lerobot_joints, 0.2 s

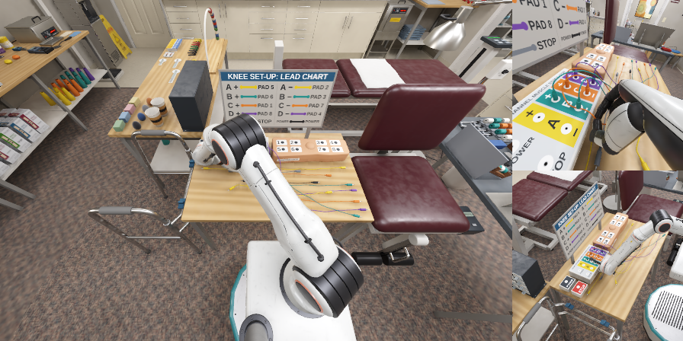R joints -39 54 88 149 -71 12, 648 243 45, 41 0 -91, 0 -100 0, 0, tips 25 58 155, 27 74 156, 9 61 92, -14 58 82, -30 58 74. Torso joints 567. Base. Head 0 54. Camera 15 158 864, 58 0 -81, 0 -100 0
{"j1.pos": -39.0, "j2.pos": 54.0, "j3.pos": 87.7, "j4.pos": 148.7, "j5.pos": -70.6, "j6.pos": 11.7, "grip.pos": 0, "thumb_x.pos": 25.2, "thumb_y.pos": 57.6, "thumb_z.pos": 154.9, "index_x.pos": 27.3, "index_y.pos": 73.5, "index_z.pos": 156.5, "middle_x.pos": 8.9, "middle_y.pos": 61.3, "middle_z.pos": 92.0, "ring_x.pos": -13.8, "ring_y.pos": 58.4, "ring_z.pos": 81.7, "little_x.pos": -30.5, "little_y.pos": 58.3, "little_z.pos": 73.9, "t1.pos": 567.5, "forward.pos": 0.0, "left.pos": 0.0, "turn_left.pos": 0.0, "pan.pos": 0.1, "tilt.pos": 54.5}

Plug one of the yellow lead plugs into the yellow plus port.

{"j1.pos": -39.9, "j2.pos": 54.3, "j3.pos": 86.0, "j4.pos": 150.3, "j5.pos": -72.2, "j6.pos": 11.3, "grip.pos": 0, "thumb_x.pos": 27.8, "thumb_y.pos": 77.7, "thumb_z.pos": 142.6, "index_x.pos": 30.6, "index_y.pos": 54.6, "index_z.pos": 143.6, "middle_x.pos": 8.9, "middle_y.pos": 63.3, "middle_z.pos": 90.0, "ring_x.pos": -14.8, "ring_y.pos": 60.4, "ring_z.pos": 79.7, "little_x.pos": -30.4, "little_y.pos": 59.3, "little_z.pos": 71.9, "t1.pos": 567.5, "forward.pos": 0.0, "left.pos": 0.0, "turn_left.pos": 0.0, "pan.pos": 0.0, "tilt.pos": 54.5}
